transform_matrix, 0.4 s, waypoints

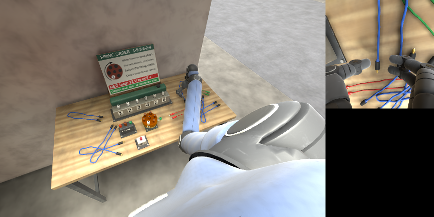R 665 -731 36, 2 5 -100, -51 -86 -6, 43, tips 0 -34 159, 15 32 160, -15 32 160. Base. Head -38 50. Camera 117 -56 899, 50 -40 -77, -62 -78 0
matrix: 0.860 -0.510 0.019 0.665 -0.511 -0.858 0.053 -0.731 -0.011 -0.055 -0.998 0.036; gripper: 0.043; thumb: 0.000 -0.034 0.159; index: 0.015 0.032 0.160; middle: -0.015 0.032 0.160
base: 0.000 0.000 0.000
head: -0.669 0.869

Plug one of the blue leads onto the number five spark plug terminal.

matrix: 0.859 -0.512 -0.005 0.655 -0.512 -0.859 0.013 -0.717 -0.011 -0.008 -1.000 0.015; gripper: 0.029; thumb: 0.000 -0.027 0.159; index: 0.015 0.024 0.160; middle: -0.015 0.024 0.160
